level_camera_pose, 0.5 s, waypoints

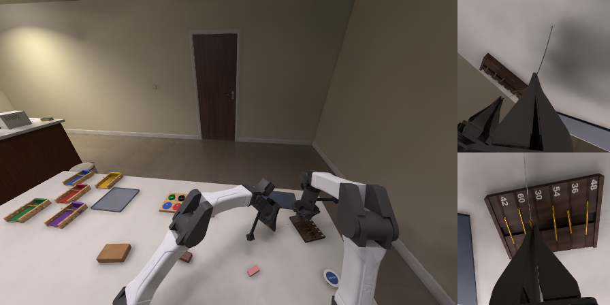R 384 623 487, -2 100 -1, 23 0 -97, 3. L 201 633 433, 66 76 -1, -48 42 77, 0. Camera 672, 0 48 88, 100 0 0
R596656372498600499523500403003 L550658358566576499452542577000

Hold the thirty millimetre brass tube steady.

R598658371498600498523498403001
